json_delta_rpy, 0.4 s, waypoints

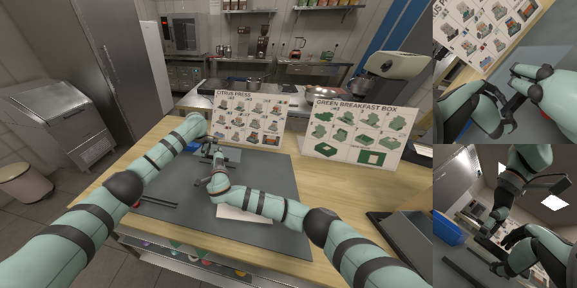R 625 24 93, 74 13 -66, 67 -15 72, 36, tips 13 15 105, 18 64 105, 4 64 105. L 638 71 88, -27 6 -96, -94 20 28, 5, tips 15 -25 91, 17 -49 91, 6 -37 53. Base. Camera 157 3 551, 78 3 -63, 3 -100 0

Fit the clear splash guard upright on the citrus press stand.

{"right": {"position": {"x": 0.3, "y": 0.2, "z": 0.0}, "rotation": {"roll": 0.1, "pitch": 0.1, "yaw": 0.1}, "grip": 0.32, "thumb": {"thumb_x": 0.0, "thumb_y": 6.0, "thumb_z": 0.0}, "index": {"index_x": 0.0, "index_y": -5.0, "index_z": 0.0}, "middle": {"middle_x": 0.0, "middle_y": -4.0, "middle_z": 0.0}}, "left": {"position": {"x": -0.2, "y": 0.0, "z": 0.6}, "rotation": {"roll": 0.0, "pitch": -0.1, "yaw": -0.1}, "grip": 0.00, "thumb": {"thumb_x": 0.2, "thumb_y": -9.7, "thumb_z": -5.2}, "index": {"index_x": 0.7, "index_y": 8.5, "index_z": -4.7}, "middle": {"middle_x": 0.0, "middle_y": -0.1, "middle_z": 0.0}}}
